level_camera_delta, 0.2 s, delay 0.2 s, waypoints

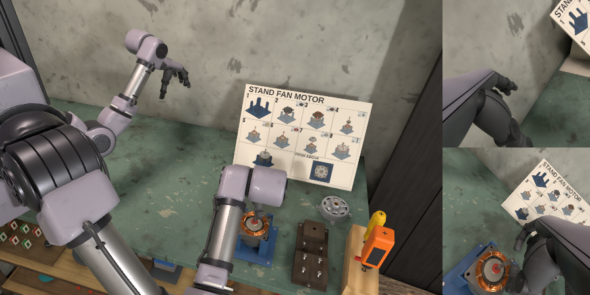R 111 660 542, 4 100 0, 15 -1 99, 12, tips 15 27 108, 23 66 109, 5 43 74, -11 40 66, -27 38 59. L -155 574 1001, 0 100 0, -66 0 -75, 96, tips 15 12 123, 26 -105 124, 5 -106 125, -16 -106 122, -40 -102 103. Base. Camera 810, 1 64 77, 100 -2 0

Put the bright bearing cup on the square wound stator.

R517495509500500500500t500499500i500500500m500500500r500500500l500500500 L500500500 B500500500
